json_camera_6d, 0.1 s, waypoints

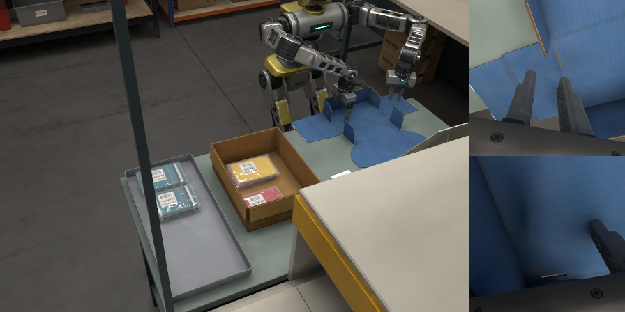R 459 -191 2007, -2 72 69, 40 64 -66, 89. L 671 -246 1937, -1 70 71, -99 -11 9, 24. Base. Camera 1200, 0 -75 -66
{"right": {"position": [0.459, -0.191, 2.007], "rotation": [0.915, -0.265, 0.306, 0.404, 0.638, -0.656], "gripper": 0.089}, "left": {"position": [0.671, -0.246, 1.937], "rotation": [-0.137, 0.706, -0.695, -0.991, -0.107, 0.085], "gripper": 0.024}, "base": [0.000, 0.000, 0.000]}

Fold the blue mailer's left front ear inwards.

{"right": {"position": [0.457, -0.185, 2.016], "rotation": [0.909, -0.273, 0.314, 0.414, 0.659, -0.627], "gripper": 0.090}, "left": {"position": [0.689, -0.204, 1.895], "rotation": [0.332, 0.691, -0.642, -0.943, 0.218, -0.252], "gripper": 0.024}, "base": [0.000, 0.000, 0.001]}
